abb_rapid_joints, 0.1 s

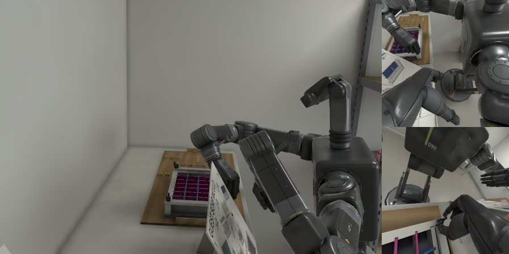R joints 99 16 -81 88 128 -92 -76, 377 21 95, 0 -1 -100, -89 47 -1, 11, tips 14 28 124, 15 65 126, 7 44 74, -10 40 66, -21 39 59. L joints 77 83 -31 131 147 -102 11, 178 263 201, -58 5 -81, -34 89 30, 96, tips 15 12 123, 21 -106 124, 4 -106 125, -13 -107 122, -28 -104 102. Torso joints 212. Base. Camera 201 1240 659, 24 -94 -25, -97 -26 4
T_ROB_R: MoveAbsJ [99.3,15.8,-81.3,87.9,127.9,-91.6,-76.2], vmax, fine, tool0;
T_ROB_R: g_MoveTo 11.3;
T_ROB_R: Set_thumb [13.9,28.2,123.9];
T_ROB_R: Set_index [14.9,65.0,125.6];
T_ROB_R: Set_middle [6.5,43.9,73.9];
T_ROB_R: Set_ring [-9.7,40.4,65.7];
T_ROB_R: Set_little [-21.2,39.1,59.2];
T_ROB_L: MoveAbsJ [76.7,83.4,-30.8,130.9,146.8,-101.6,10.7], vmax, fine, tool0;
T_ROB_L: g_MoveTo 96.0;
T_ROB_L: Set_thumb [15.1,12.0,123.1];
T_ROB_L: Set_index [21.1,-105.7,124.2];
T_ROB_L: Set_middle [4.0,-106.2,125.3];
T_ROB_L: Set_ring [-12.5,-106.9,121.5];
T_ROB_L: Set_little [-28.1,-104.4,102.2];
Set_torso [211.6];
Set_base [0.0,0.0,0.0];

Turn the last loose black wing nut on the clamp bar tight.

T_ROB_R: MoveAbsJ [100.4,22.4,-82.1,95.9,125.6,-79.0,-59.5], vmax, fine, tool0;
T_ROB_R: g_MoveTo 9.9;
T_ROB_R: Set_thumb [16.6,29.4,123.7];
T_ROB_R: Set_index [15.0,65.5,125.5];
T_ROB_R: Set_middle [6.4,43.9,73.5];
T_ROB_R: Set_ring [-9.7,40.4,65.2];
T_ROB_R: Set_little [-21.0,39.1,59.3];
T_ROB_L: MoveAbsJ [77.3,83.1,-30.5,130.8,147.1,-101.9,11.3], vmax, fine, tool0;
Set_torso [209.0];
Set_base [0.0,-0.1,0.0];
